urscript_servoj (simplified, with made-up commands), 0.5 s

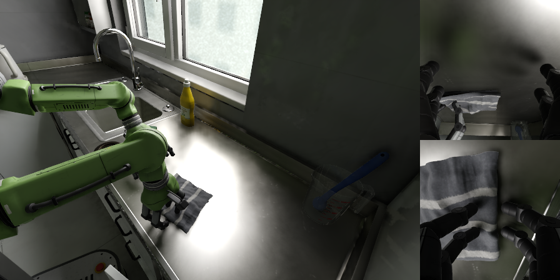R joints -13 -13 27 75 151 100 -46, 443 -105 17, 10 6 -99, -88 -46 -12, 29, tips 18 -23 147, 18 22 147, -18 23 147, -18 -23 147. L joints 1 -25 46 62 52 -83 -136, 462 93 30, 24 -44 -87, 88 48 1, 126, tips 18 72 147, 18 -72 146, -18 -72 146, -18 72 146. Torso joints 835. Camera 380 -439 513, 40 71 -59, 89 -46 5
right: servoj([-0.2269, -0.2211, 0.4761, 1.3148, 2.6344, 1.7530, -0.8014])
right: rq_move(197)
right: set_thumb([0.018, -0.023, 0.147])
right: set_index([0.018, 0.022, 0.147])
right: set_middle([-0.018, 0.023, 0.147])
right: set_ring([-0.018, -0.023, 0.147])
left: servoj([0.0161, -0.4342, 0.7963, 1.0771, 0.9028, -1.4416, -2.3704])
left: rq_move(0)
left: set_thumb([0.018, 0.072, 0.147])
left: set_index([0.018, -0.072, 0.146])
left: set_middle([-0.018, -0.072, 0.146])
left: set_ring([-0.018, 0.072, 0.146])
set_torso([0.835])

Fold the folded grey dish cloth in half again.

right: servoj([-0.2269, -0.2167, 0.4702, 1.3087, 2.6396, 1.7436, -0.7977])
right: rq_move(221)
right: set_thumb([0.018, -0.015, 0.147])
right: set_index([0.018, 0.017, 0.146])
right: set_middle([-0.018, 0.017, 0.146])
right: set_ring([-0.018, -0.016, 0.147])
left: servoj([0.0162, -0.4322, 0.7961, 1.0754, 0.9030, -1.4425, -2.3697])
